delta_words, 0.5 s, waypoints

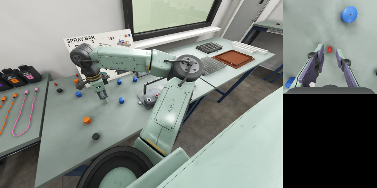R -209 410 337, 0 100 0, 49 0 -87, 30. Base. Camera 453, 0 74 67, 100 0 0

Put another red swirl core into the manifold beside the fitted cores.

R down 12 tipaway 0 B500500500
